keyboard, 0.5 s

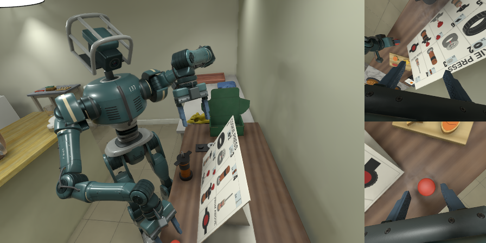R -119 640 305, 32 91 -25, -65 1 -76, 64. L 11 311 537, 11 94 -31, 92 2 40, 80. Base. Camera 698, -6 50 86, 99 13 0

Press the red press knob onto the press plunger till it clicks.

R> d6 f30 s8
